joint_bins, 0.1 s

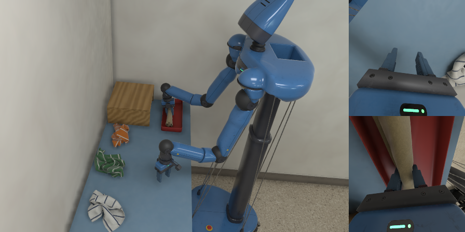R joints 26 15 79 -5 -105 -117, 438 -409 868, -21 0 -98, -98 0 21, 31. L joints 16 8 107 0 -115 -61, 453 321 961, 0 0 -100, 70 71 -1, 51. Torso joints 777. Base. Camera 471 1508 2245, -3 -81 -59, -100 -3 9

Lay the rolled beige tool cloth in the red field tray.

128 128 128 128 128 128 77 128 128 128 128 128 128 137 128 128 128 128
